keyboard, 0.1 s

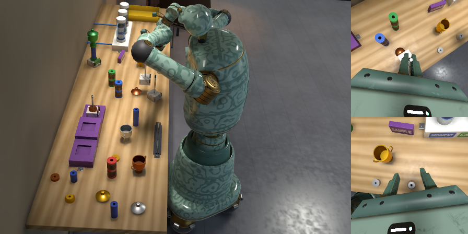R -26 1143 2101, -49 86 -13, -26 0 97, 54. L -59 1048 1725, -36 86 35, 69 0 72, 7. Base. Camera 1259, 6 63 77, 100 -9 0

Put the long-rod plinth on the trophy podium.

L> a9 r2 s22 e1 x7
